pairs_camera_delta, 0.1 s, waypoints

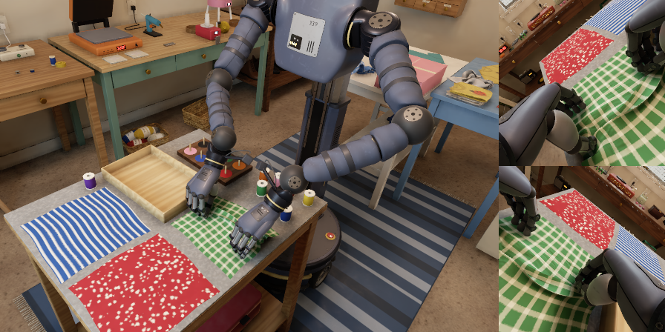R -124 135 1039, 0 86 51, -59 41 -70, 0, tips 15 48 120, 20 58 125, 4 54 123, -13 57 121, -27 57 109. L -11 202 958, -16 75 64, 79 -30 54, 51, tips 15 -9 124, 21 -75 126, 4 -75 126, -12 -75 122, -27 -89 109. Base. Camera 1525, 7 -80 -59

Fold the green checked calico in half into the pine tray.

R: position x=+0 y=+1 z=+0 rotation rx=+0.2 ry=+0.6 rz=-0.4 thumb thumb_x=+0 thumb_y=-2 thumb_z=+4 index index_x=+1 index_y=-7 index_z=+1 middle middle_x=+0 middle_y=-5 middle_z=+2 ring ring_x=+0 ring_y=+2 ring_z=+1 little little_x=+0 little_y=-8 little_z=+0 | L: position x=-1 y=+1 z=+1 rotation rx=+0.1 ry=-0.1 rz=+1.0 grip=-16 thumb thumb_x=+0 thumb_y=-8 thumb_z=+0 index index_x=+0 index_y=+10 index_z=+0 middle middle_x=+0 middle_y=+9 middle_z=+0 ring ring_x=+0 ring_y=+8 ring_z=+0 little little_x=+0 little_y=+0 little_z=+0 | base forward=+0 left=+0 turn_left=+0.0
